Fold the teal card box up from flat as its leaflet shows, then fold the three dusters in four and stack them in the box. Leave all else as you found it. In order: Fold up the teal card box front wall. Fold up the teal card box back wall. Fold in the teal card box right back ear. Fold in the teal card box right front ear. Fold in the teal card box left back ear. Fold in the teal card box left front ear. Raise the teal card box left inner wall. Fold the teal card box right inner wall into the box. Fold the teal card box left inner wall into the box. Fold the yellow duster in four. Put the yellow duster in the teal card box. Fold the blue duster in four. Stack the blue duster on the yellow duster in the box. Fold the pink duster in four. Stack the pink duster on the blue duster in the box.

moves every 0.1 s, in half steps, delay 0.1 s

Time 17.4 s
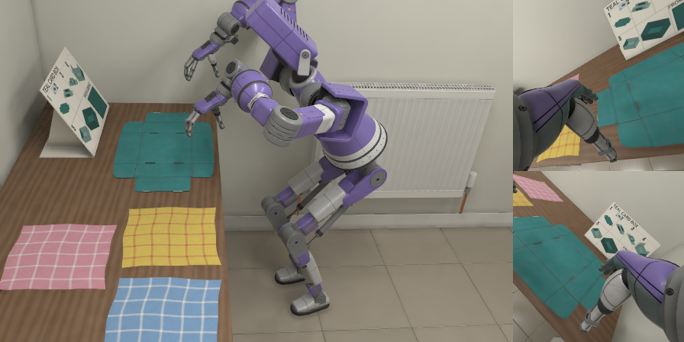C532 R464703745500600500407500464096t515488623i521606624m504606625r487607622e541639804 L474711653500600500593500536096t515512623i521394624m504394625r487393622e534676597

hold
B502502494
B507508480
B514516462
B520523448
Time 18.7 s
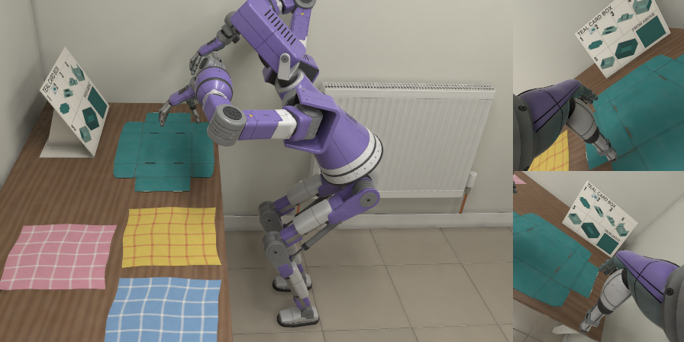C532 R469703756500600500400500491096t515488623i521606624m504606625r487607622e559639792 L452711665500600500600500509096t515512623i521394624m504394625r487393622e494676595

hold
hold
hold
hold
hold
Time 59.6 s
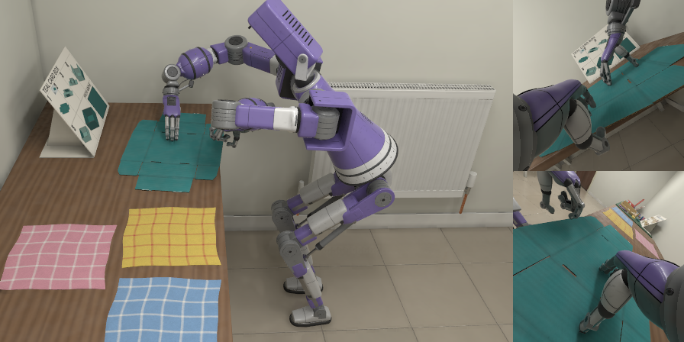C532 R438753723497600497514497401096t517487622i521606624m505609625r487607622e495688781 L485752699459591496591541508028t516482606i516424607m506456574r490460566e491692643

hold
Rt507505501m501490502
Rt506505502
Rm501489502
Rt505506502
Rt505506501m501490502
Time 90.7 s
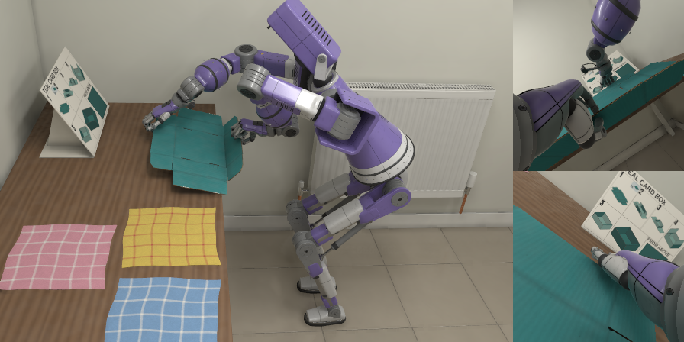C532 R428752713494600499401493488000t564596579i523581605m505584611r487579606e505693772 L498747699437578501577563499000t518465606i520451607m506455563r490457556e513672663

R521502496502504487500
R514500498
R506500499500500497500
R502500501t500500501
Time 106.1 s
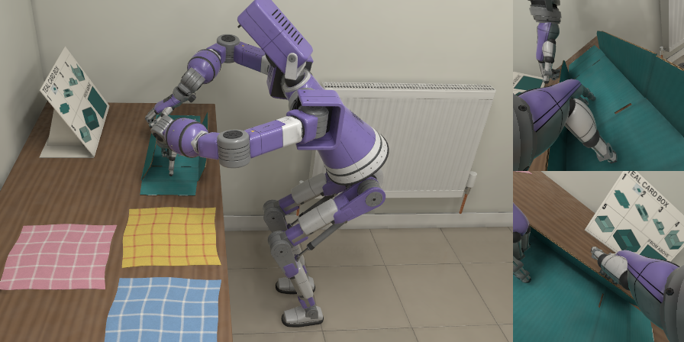C532 R432743707499600499400499490000t564595580i522580605m505584611r487578606e486687780 L444754662499600499509500400074t515514622i515392623m506457574r490460566e499694592

Rr500498500
Li501509503
hold
Li501510503
hold
Ri500500499
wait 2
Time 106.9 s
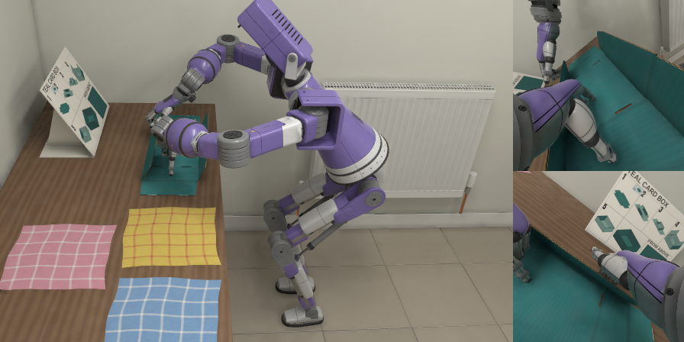C532 R432743707499600500400499490000t564595580i523580605m505584611r487578606e486687780 L444754662499600500509500400074t515514622i515393623m506457574r490460566e499694592

Ri500501500 Li501511503
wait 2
Rr500499501 Li501513503
Li501514504
Li501515504
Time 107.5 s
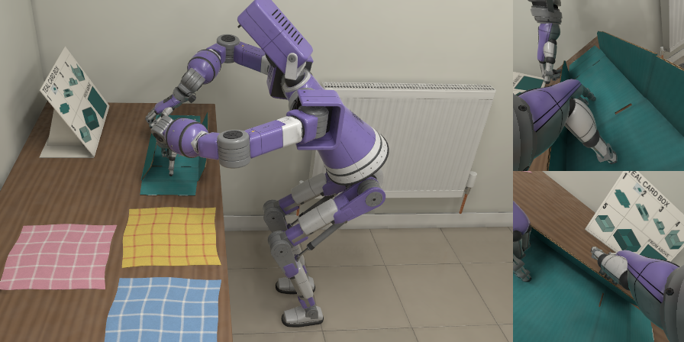C532 R432743708499600500400499490000t564595580i523581604m505584611r487578606e486687780 L444754662499600500509500400075t515514622i515393623m506457574r490460566e499694592

hold
Li501515504
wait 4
Rr500499500
hold
hold
hold
R497504500
R486502499
R470500500501502498500
R452500501
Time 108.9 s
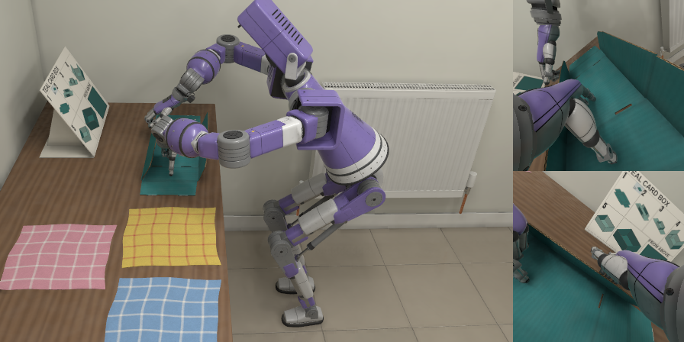C532 R429743708500600500400500491000t564595580i523581604m505584611r487578606e485687779 L444754663499600500509500400074t515515621i515394623m506457574r490460566e499694592

R438504503
R432510507e485510476
R436510512500498500500r499500499e487516480
R452498521500488500500 L502526497
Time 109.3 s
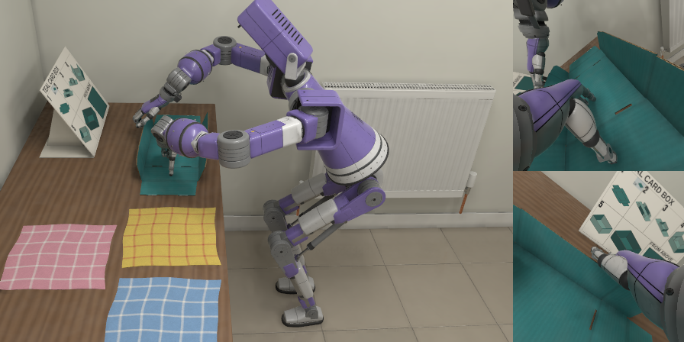C532 R418744709501600501400501491000t564595580i523581604m505584611r487578606e483687775 L444754663499600500509500400074t515515621i515394623m506457574r490460566e499694592

R466480529500476500500r500501500
R479462534499470502500
R484450535499470502500
R486448535499472502500
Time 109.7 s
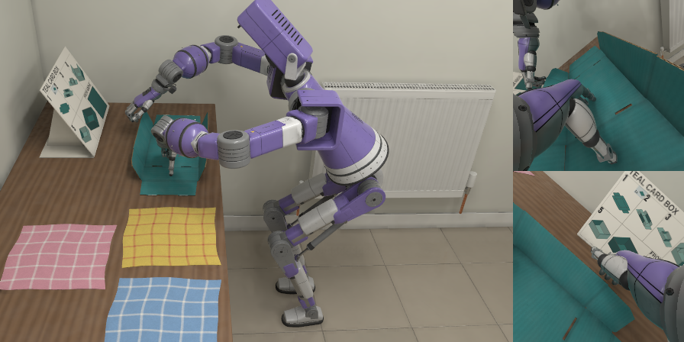C532 R412737716500600500404501471000t564595580i523581604m505584611r487578606e485686778 L444754663499600500509500400074t515515621i515394623m506457574r490460566e499695592

R488450539500470500500
R489460544500468500500
R490472550500466500500
R494488558500466500500 Li500515504
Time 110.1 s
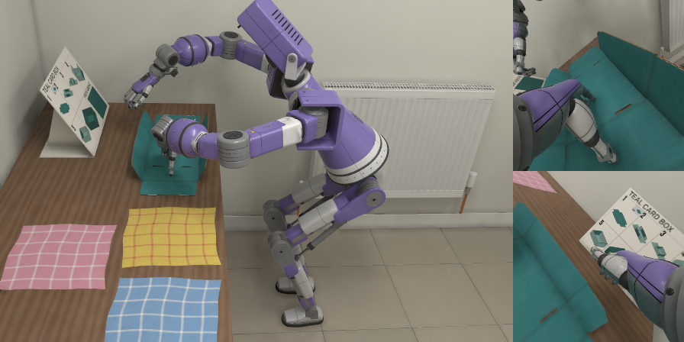C532 R410729723500600500412500453000t564595580i523581604m504584611r487578606e488684782 L444754663499600500509500400074t515515621i515394623m506457574r490460566e499695592

R499498562501466498500
R503502562501468498500e514520521 Lt499493502
R503502562500470500500
R503504552500474500500
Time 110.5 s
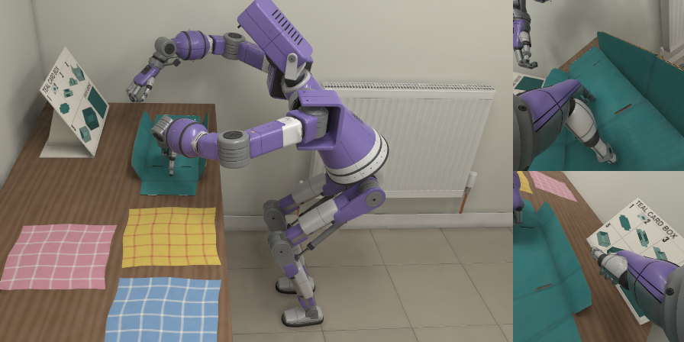C532 R411728738500600500427500432000t564595580i523581604m504584611r487578606e492688788 L444754663499600501509501400074t515515621i515395624m506457574r490460566e499695592

R504502538500482500500 Lt500493502i501514503
R501502518501490498500
R498502506
hold
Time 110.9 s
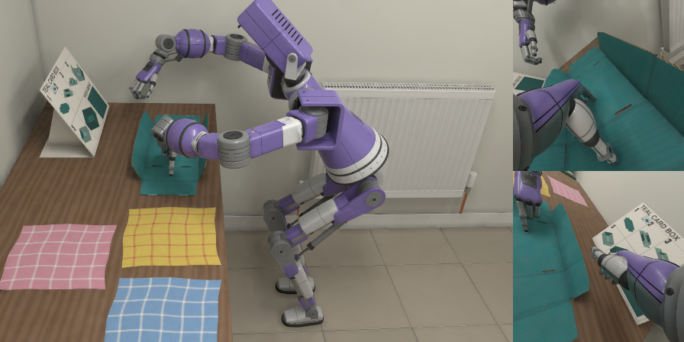C532 R411728743500600500434500425000t564595580i523581604m504584611r487578606e493688789 L444754663499600501509501400074t515515622i515395624m506457574r490460566e499695592

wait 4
R496504499 Li502514503
hold
Li502514504
hold
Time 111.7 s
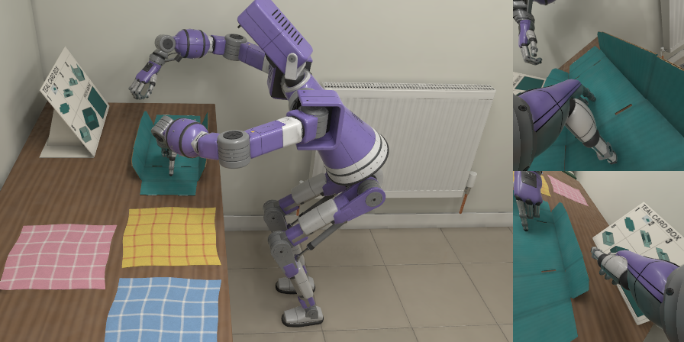C532 R411728743500600501433501425000t564595580i523581604m504584611r487578606e493688789 L444754663499600501509501400074t515514622i515394623m506457574r490460566e499695592

hold
Rt501499501i500500502
Rt511484511i499504510m500502502r500501501
Rt509454530i498513518m500505506r500506507
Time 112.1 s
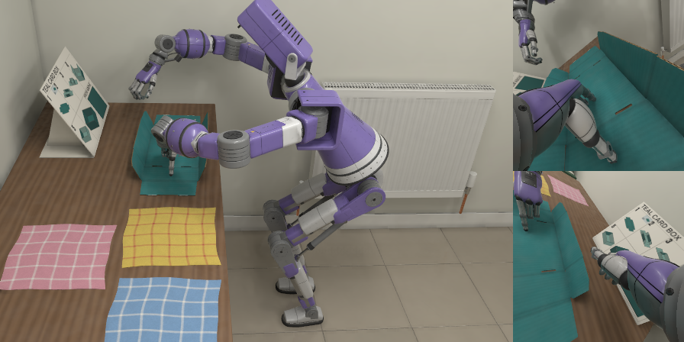C532 R411728743500600501433501425000t567592583i523582609m504585612r487579606e493688789 L444754663499600500509500400073t515514622i516394624m506457574r490460566e499694592

Rt485425541i498521516m500516512r501516513
Rt443412531m500516511r501521513
Rt449440515r501517508
Rt464468500i500502500m500507502
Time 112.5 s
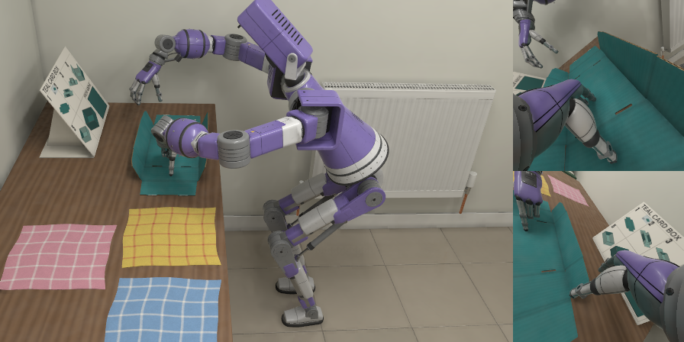C532 R411728743500600501433501425088t529500626i521603625m504602625r487601621e493688789 L444754663499600500509501400073t515514622i516394624m506457574r490460566e499694592

Rt487488497i500502500r500505500 Li501514503
Rt493494498i500502500
Rt497497499
Rr500501500
